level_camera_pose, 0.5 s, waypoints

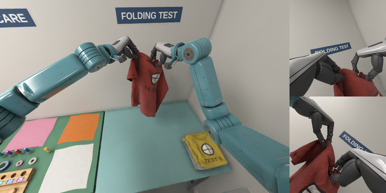R 52 234 517, -28 84 46, -41 -54 73, 24, tips 15 29 124, 21 67 127, 4 68 126. L -36 196 502, 57 66 49, -5 62 -78, 0, tips 17 -38 125, 22 -51 126, 4 -43 123. Base. Head -10 42. Camera 772, 0 67 74, 100 0 0
R513559379472584546459446573024t500500500i500500500m500500500 L491549375557566549495562422000t500500500i500500500m500500500 B500500500 E500500

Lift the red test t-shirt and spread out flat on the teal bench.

R513559379472584546459446573051t500485501i500513498m500512499 Lt504459477i496530483m501510494
